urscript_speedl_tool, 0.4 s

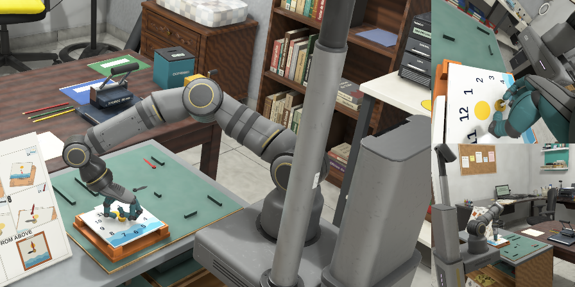R -134 928 1223, 0 100 0, 100 0 -9, 15, tips 14 20 91, 14 59 92, 5 37 62. Base. Camera 974, 5 49 87, 99 -10 0

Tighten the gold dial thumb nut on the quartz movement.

speedl(in_tool([0.001, 0.002, 0.001, 0.00, 0.00, 0.15]), a=5)
rq_move(232)
set_thumb([0.003, 0.012, 0.000])
set_index([0.002, -0.017, 0.000])
set_middle([0.000, 0.000, 0.000])
set_base([0.000, 0.000, 0.000])
